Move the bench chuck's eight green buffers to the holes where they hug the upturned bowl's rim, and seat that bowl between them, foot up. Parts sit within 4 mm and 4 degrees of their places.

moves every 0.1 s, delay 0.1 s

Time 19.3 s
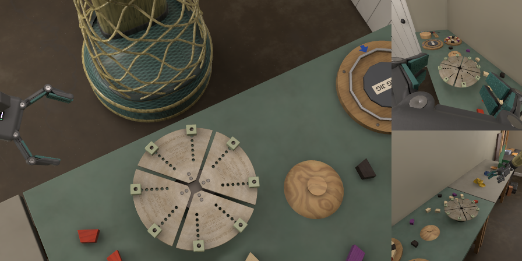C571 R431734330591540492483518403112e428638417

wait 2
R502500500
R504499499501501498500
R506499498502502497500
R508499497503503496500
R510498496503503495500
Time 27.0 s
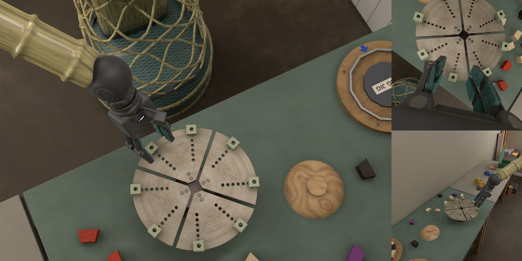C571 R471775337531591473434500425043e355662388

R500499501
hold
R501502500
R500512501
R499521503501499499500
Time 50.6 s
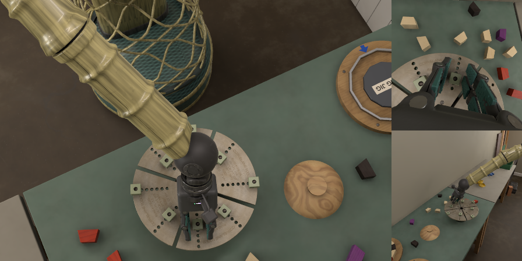C571 R497787292504588453400501493038e417664377

R500498501
R500490501
R498481501
R492480505
R485486509
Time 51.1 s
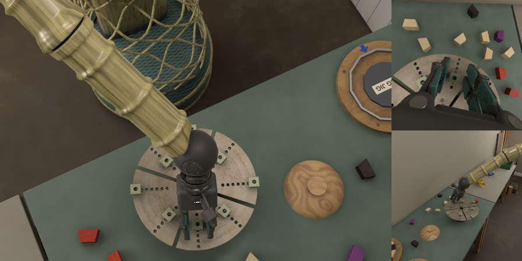C571 R496782293504588453400501493038e415662378

R473494515501500500500
R463497521502500500500
R456499525502500500500e467483517
R453499526502500500500
R456500526
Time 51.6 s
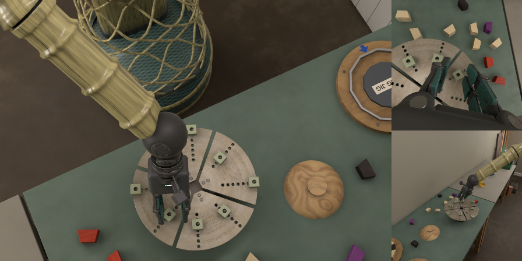C571 R480779302505589455400502493038e401655385

R461502523502500501500
R471507517502501501500
R483511510
R494516504
R498519501
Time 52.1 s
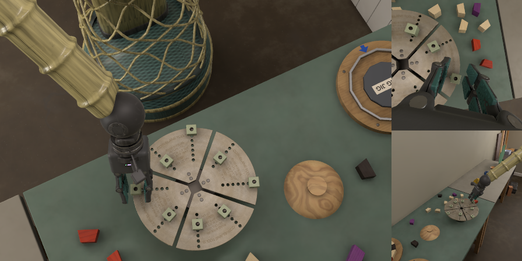C571 R461782312504590456400502494038e389650391

R500513500
hold
hold
hold
R500500500500500500462
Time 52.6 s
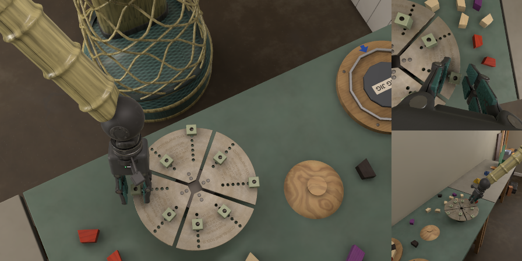C571 R461786312504590457400501494038e391651390

hold
hold
hold
R501499500
R501492500
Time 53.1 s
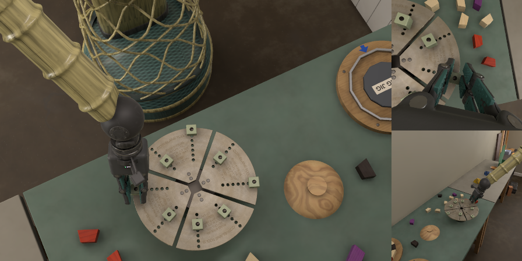C571 R461787312504590457400501494022e391651390

R502486500
R506485501
R513488502
R523494502500500500500
R528500502
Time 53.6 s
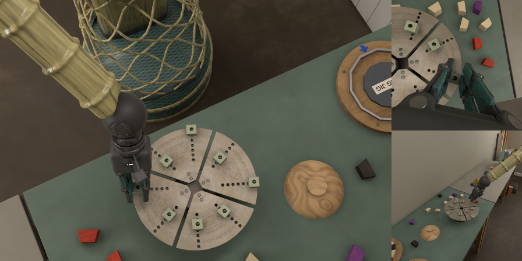C571 R465781313504590457400501494022e391650391

R522504501
R512505501
R504504501
R501504500e505500500
R500504500e505500501
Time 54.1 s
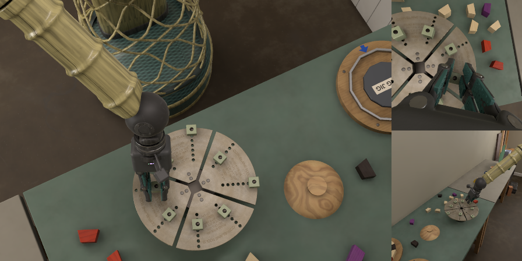C571 R473783313504590457400501494022e397651389

R500505501
R500509501
R500515501
R500510500
R500501500
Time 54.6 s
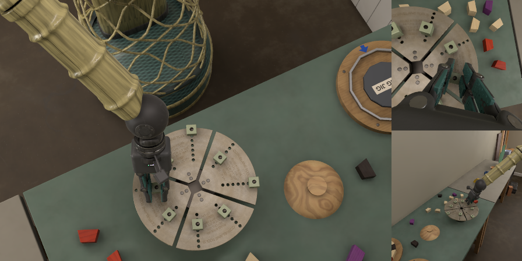C571 R473787313504590457400501494022e401652389

R500500500
hold
hold
R500500500500500500516
hold
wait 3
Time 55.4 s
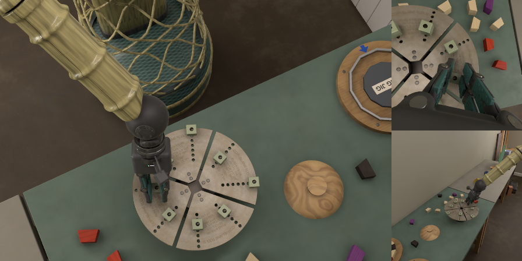C571 R473787313504590457400501494022e400652389

hold
hold
hold
R501494501
R501485501
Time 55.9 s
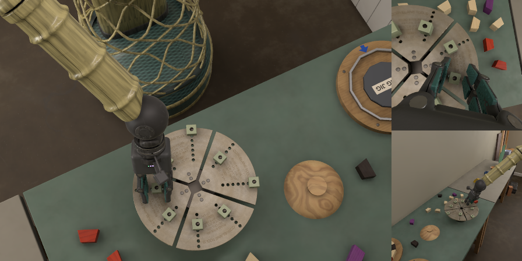C571 R473787313504590457400501494038e400652389

R503480505
R506483512
R512490522
R520496533
R525498541501500500500
